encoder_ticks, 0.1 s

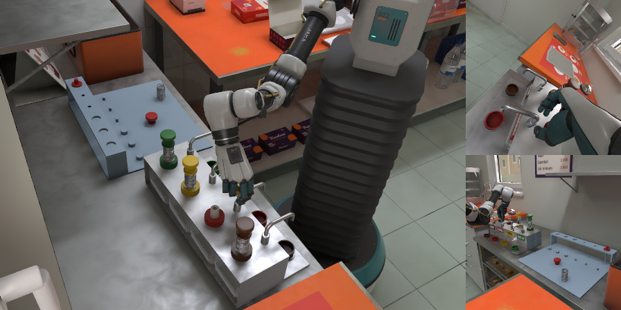R joints 46 11 73 35 -92 -41, 621 -245 977, 0 0 -100, 72 70 0, 26, tips 15 26 125, 24 67 126, 6 67 125, -10 40 66, -22 39 60. Torso joints 395. Base. Camera 1414 -35 1834, -72 -21 -67, -34 94 7
2571,2176,2879,2449,1007,1585,26,15,26,125,24,67,126,6,67,125,-10,40,66,-22,39,60,395,0,0,2048

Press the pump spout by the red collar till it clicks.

2571,2176,2879,2449,1008,1586,26,15,26,125,23,67,126,6,68,125,-10,40,66,-22,39,60,395,0,0,2048
